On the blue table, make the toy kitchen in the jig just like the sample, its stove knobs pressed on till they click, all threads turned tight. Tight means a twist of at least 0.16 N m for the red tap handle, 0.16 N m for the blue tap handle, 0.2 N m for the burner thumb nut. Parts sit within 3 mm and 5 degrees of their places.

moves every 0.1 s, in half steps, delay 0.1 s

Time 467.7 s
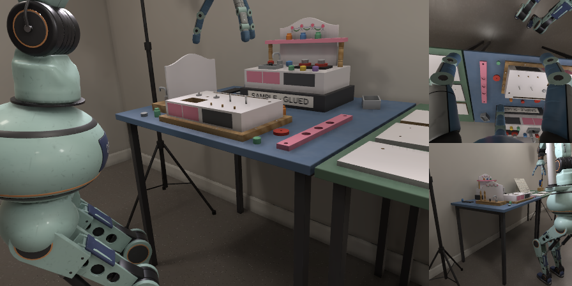C519 R512505449500600500467500595142t500418647i571541647m429541647e434405457

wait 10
R500506500
R500518500e500518500
R500534500e499536501
R497546500e500546500
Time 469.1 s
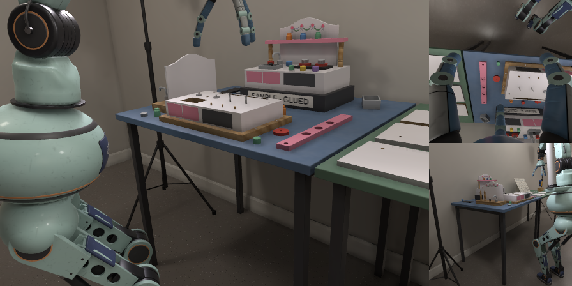C519 R512508449499600500467500595142t500418647i571541647m429541647e434406457

R499548499e503544500
R503546500e503540500
R501542501e501540501
R500540500e501540501
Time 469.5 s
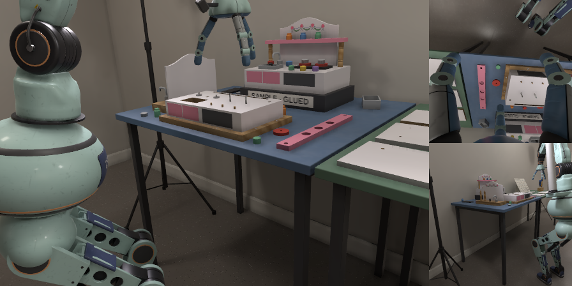C519 R512518449500600500467500595142t500418647i571541647m429541647e435416457

R500540500e501540501
R501532501e497538503
R500518500e494530503
hold
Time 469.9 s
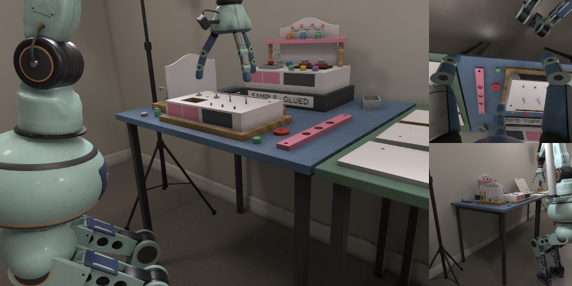C519 R512526449500600500467500595142t500418647i571541647m429541647e435424458

hold
hold
hold
hold
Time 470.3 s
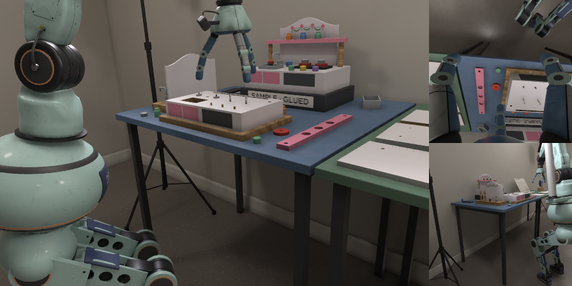C519 R512526449500600500467500595142t500418647i571541647m429541647e434426458

B502501504
B510502515
R501502501 B520505530
B529508544
B537510556
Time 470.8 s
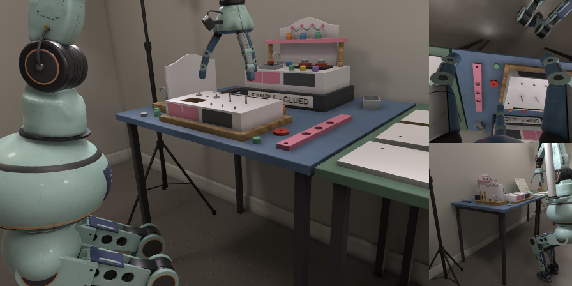C519 R516526455500600500463500593142t500418647i571541647m429541647e437426461

B543512566
B545513570
B544513569
B541512565
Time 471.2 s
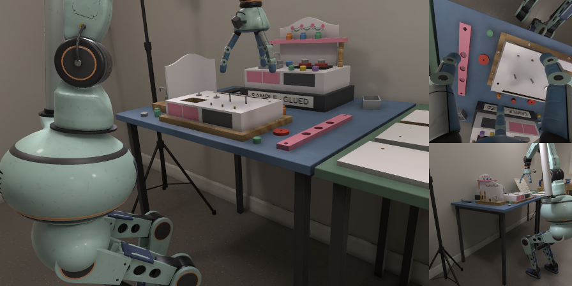C519 R529526486500600500446500584142t500418647i571541647m429541647e451426477

B536510557
B529508546
B520506531
B511503516
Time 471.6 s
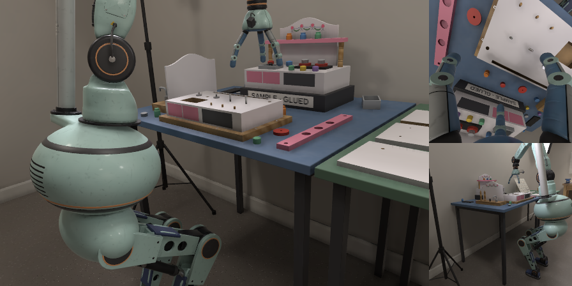C519 R536526517500600499432500573142t500418647i571541647m429541647e460426494

hold
hold
hold
hold
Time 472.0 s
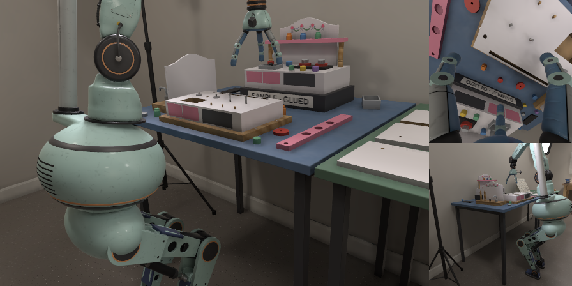C519 R536526522500600500430500572142t500418647i571541647m429541647e461426497

hold
hold
R498500504t500501500i499500500m501500500
R497498524501494499500t500512500i490494500m510494500
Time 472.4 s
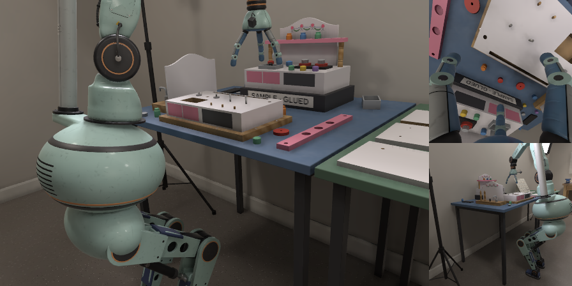C519 R536526522500600500430500572142t500418647i571541647m429541647e461426497

R493496549501488499500
R488494582503482497500t500510499i491495499m509495499
R485492608504478496500t500507499i491495499m509495499
R483492621504474496500t500506500i490495500m510495500
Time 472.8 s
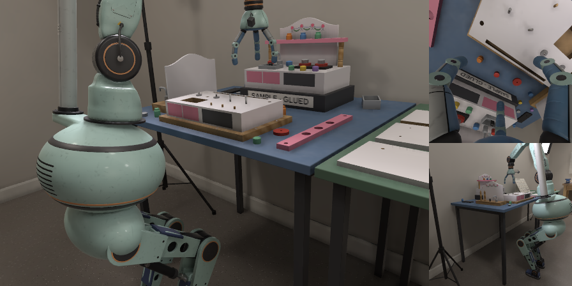C519 R534525532501600501424500566123t500430647i560535647m440535647e462426499

R483492629504472496500t500506500i490494500m510494500
R484492631506472495500t500506500i489494500m511494500
R485494630506470495500t500507500i490494500m510494500
R491496630506466495500t500508500i496497500m504497500
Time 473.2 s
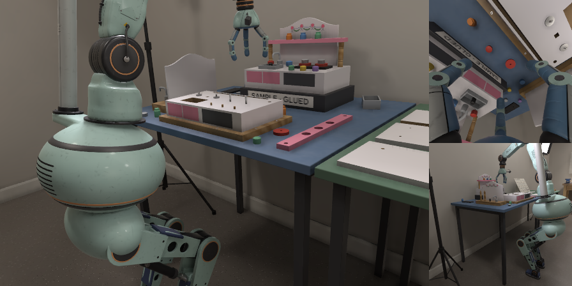C519 R531524560504600504413502549100t500438646i549528647m451528647e465430506

R495500629506464492500t500508500i496497500m504497500
R495510629508460490500t500509500i497498500m503498500
R494520627506458489500t500499500i499500500m501500500
R491534627505454487500t500506499i487493498m513493498
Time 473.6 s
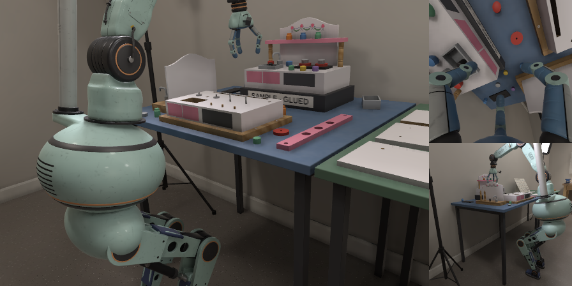C519 R530524588508599508403506524083t500448646i542524647m458524647e470437519

R486546618505452487500t500504500i499499500m501499500
R482556617506448486500t500511499i489494498m511494498
R482558614505450485500t500502501i505503501m495503501
R481560612504450483500
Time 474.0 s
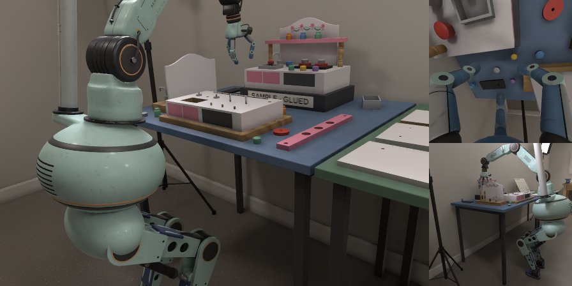C519 R527533615513598514402514488070t500454646i536521646m464521646e474449534

R481562612502450482500
R482564614502448479500t500499500
R482562611502450479500
R484556601502456482500
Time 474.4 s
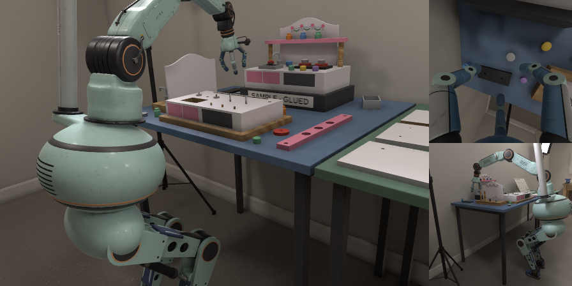C519 R523546639519596521416526453077t500454647i540523647m460523647e474466550

R488546584499464484500
R491538562501474489500
R495532539502482490500
R499518520
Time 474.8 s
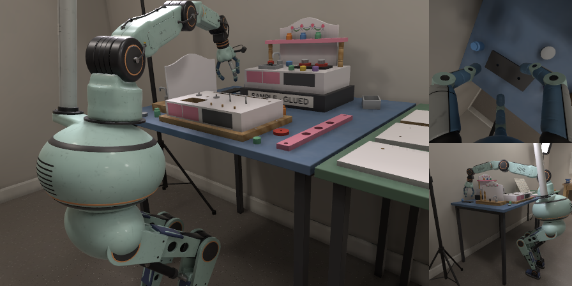C519 R519557658522594525435534432077t500454647i540523647m460523647e472489562

R501508507501498499500
R501506501
hold
R500502500
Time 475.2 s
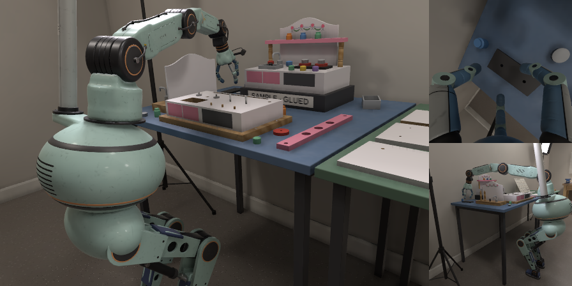C519 R519560661523593527439536430077t500454647i540523647m460523647e472493563

R500502500
hold
hold
hold
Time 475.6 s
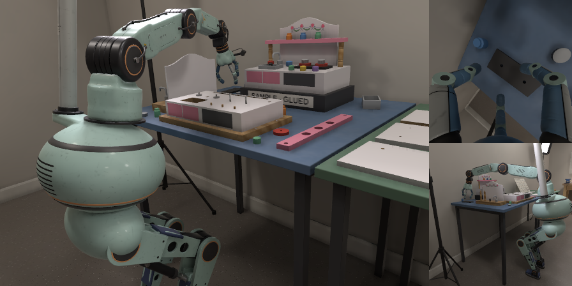C519 R519560661524593527439536430077t500454647i540523647m460523647e472493563

R503502500t500503500i497498500m503498500
R504506499t500507499i492495499m508495499
R506510500t500503499i497498499m503498499
R506510500t500499500i501501500m499501500
R504510499
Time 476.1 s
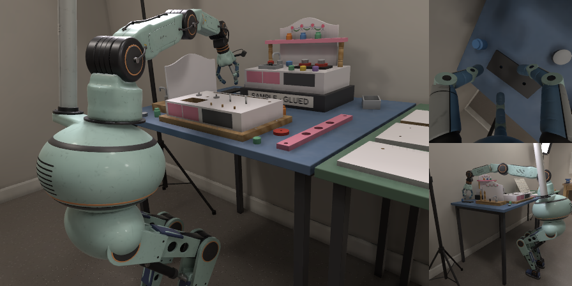C519 R520561661524593527439536430066t500458646i535520646m465520646e472495564

R503510500
R503512500
R503512500
R503510500
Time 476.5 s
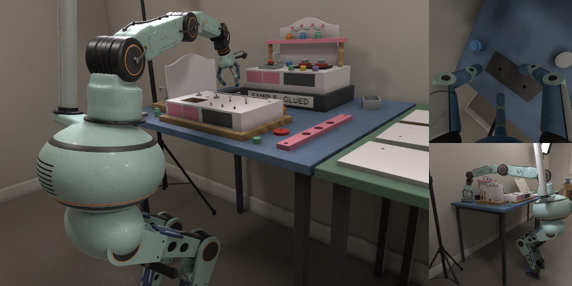C519 R521564660523593527439536430073t500456647i538522647m462522647e472496564

R500510500
R500512500
R500510500
R500512500
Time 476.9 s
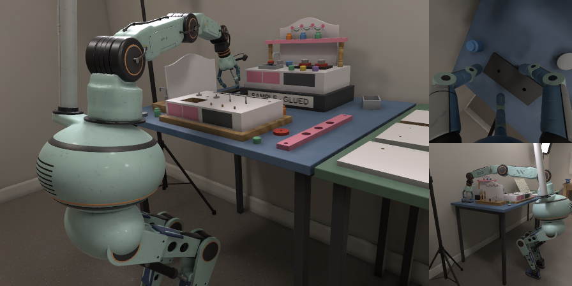C519 R521566660524593527439536430073t500456647i538522647m462522647e473497564

R500512500
R500512500
R500510500
R500508500
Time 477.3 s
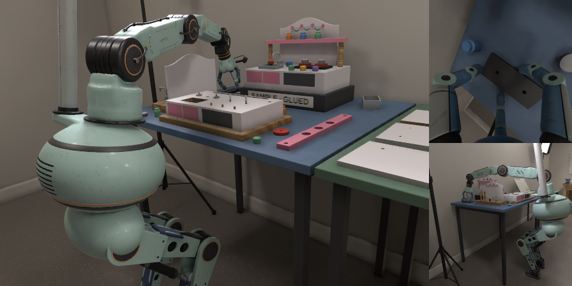C519 R521568660524593527439536430073t500456647i538522647m462522647e473498564

hold
R500504500
hold
R500504500
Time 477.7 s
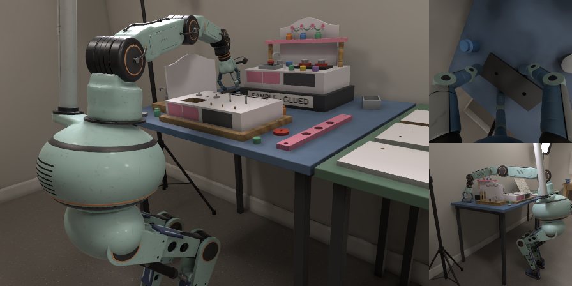C519 R521570660524593527439536430073t500456647i538522647m462522647e473499564

R500504500
R500504500
R500504500
hold
R500500500
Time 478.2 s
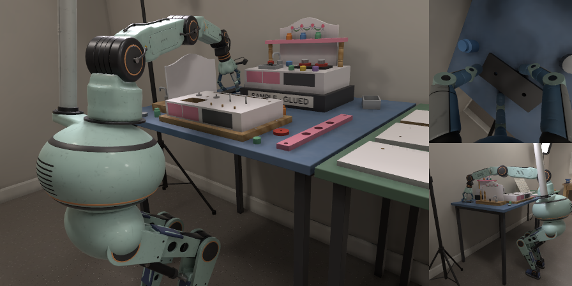C519 R521570660523593527439536430073t500456647i538522646m461522647e473499564

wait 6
R500498500
hold
hold
hold
Ri495497500m505497500
hold
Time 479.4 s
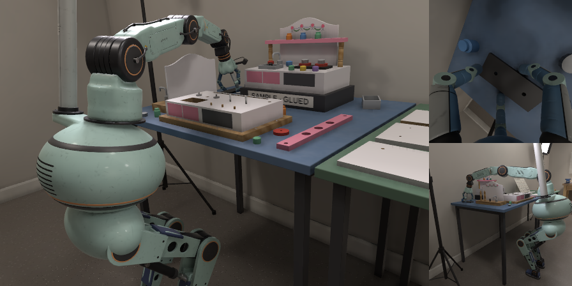C519 R521570660524593527439536430073t500456647i538522647m462522647e473499564

Ri495497500m505497500
Ri495497500m505497500
Ri495497500m505497500
Ri495497500m505497500
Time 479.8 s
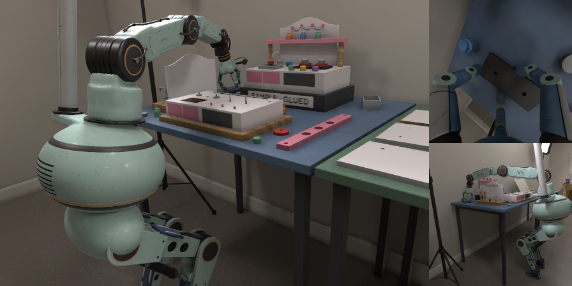C519 R521570660524593527439536430065t500456647i534519647m466519647e473499564

Ri495497500m506497500
Ri494498499m506498499
Ri493498499m508499499
Ri492499498m508499498
Ri492500498m509500498
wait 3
R501498501
R501480499
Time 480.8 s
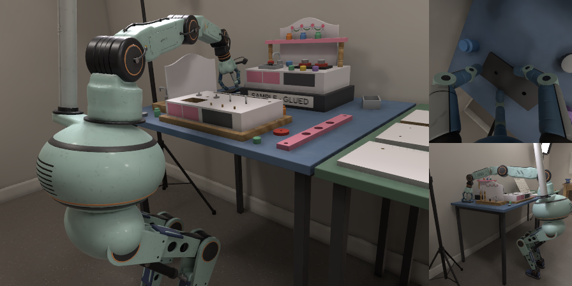C519 R521570660523593527439536430060t500456647i531517647m469517647e473498564

R502456493500502500500
R507430469500506500500
R513418443500510503500
R518414419498512504500
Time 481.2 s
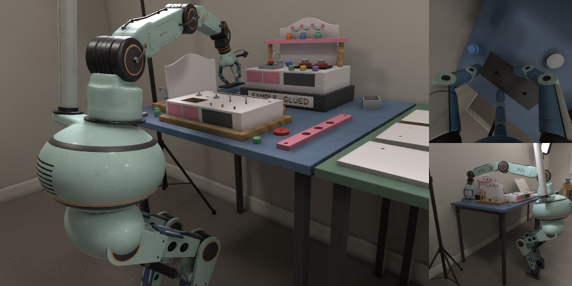C519 R522559656524593526436536432060t500456647i531517647m470517647e473489562

R520422409498514504500
R521422405498514504500
R521424405496514504500
R523422403496516504500
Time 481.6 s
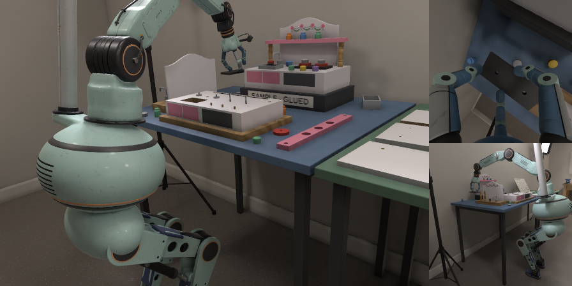C519 R526541636524594524429534438060t500456647i531517647m470517647e473462548

R522424402497516506500
R520434398497518506500
R516446393496522504500
R511460387496526504500
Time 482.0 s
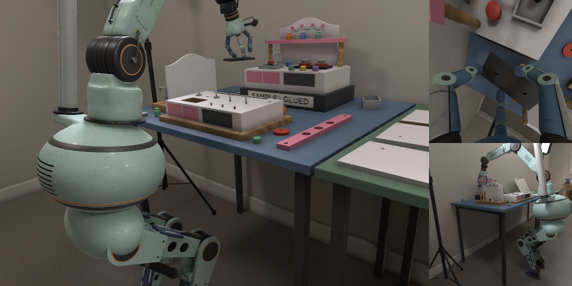C519 R531526614524595520420531448060t500456647i531517647m470517647e471446532

R507474380496530504500
R503488378494532505500
R500496375494534505500
R499502377496534504500
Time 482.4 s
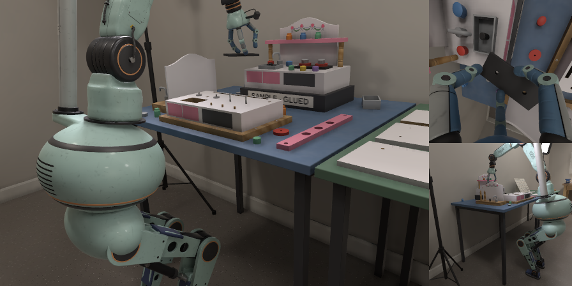C519 R532521587525596512410527467060t500456647i531517647m470517647e466434516

R499504380496534504500
R499504377496536504500
R497504378496536501500
R493510377494540500500
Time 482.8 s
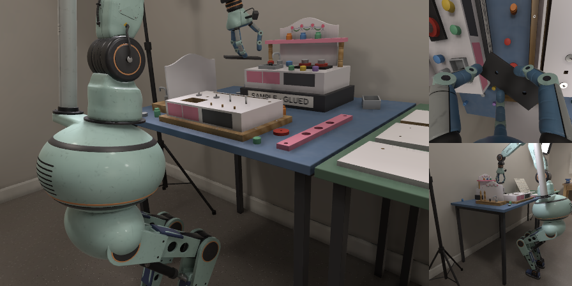C519 R531522560525597504404525491060t500456647i531517647m470517647e459427503

R489518378494546500500
R484528385493550498500
R478534387494556497500
R475540390495558494500
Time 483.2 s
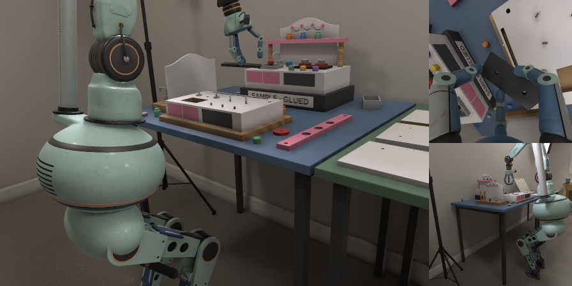C519 R528527534525596493407526524060t500456647i531517647m470517647e451423494

R475542393493558493500
R477538407495554491500
R478536420495546491500
R486530446496532493500
